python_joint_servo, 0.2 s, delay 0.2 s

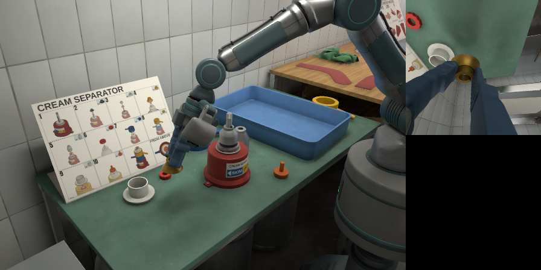R joints -45 36 84 17 37 -17, 510 537 161, 17 41 -90, -78 61 14, 29. Torso joints 103. Base. Camera 36 1102 637, 50 -73 -47, -83 -56 0
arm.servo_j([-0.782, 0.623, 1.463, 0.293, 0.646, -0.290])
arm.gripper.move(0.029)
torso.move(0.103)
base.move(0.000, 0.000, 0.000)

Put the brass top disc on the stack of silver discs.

arm.servo_j([-0.641, 0.433, 1.608, 0.436, 0.819, -0.729])
arm.gripper.move(0.020)
